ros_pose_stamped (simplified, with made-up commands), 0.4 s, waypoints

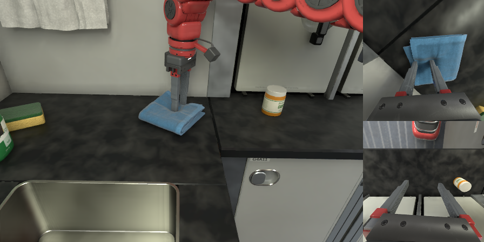R 616 4 177, 0 0 -100, 0 100 0, 80. L 630 458 25, 1 4 -100, -91 42 1, 33. Camera 58 408 324, 85 6 -53, 9 -100 3
right_pose: {position: {x: 0.6163, y: 0.0040, z: 0.1771}, orientation: {x: 0.000, y: -1.000, z: 0.000, w: 0.001}}
right_gripper: {position: 0.0800}
left_pose: {position: {x: 0.6299, y: 0.4580, z: 0.0249}, orientation: {x: -0.538, y: 0.843, z: 0.013, w: 0.015}}
left_gripper: {position: 0.0330}

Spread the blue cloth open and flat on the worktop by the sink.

right_pose: {position: {x: 0.6166, y: 0.0041, z: 0.1770}, orientation: {x: 0.000, y: -1.000, z: 0.001, w: 0.001}}
left_pose: {position: {x: 0.6487, y: 0.4650, z: 0.0231}, orientation: {x: -0.684, y: 0.728, z: 0.034, w: 0.037}}
left_gripper: {position: 0.0332}
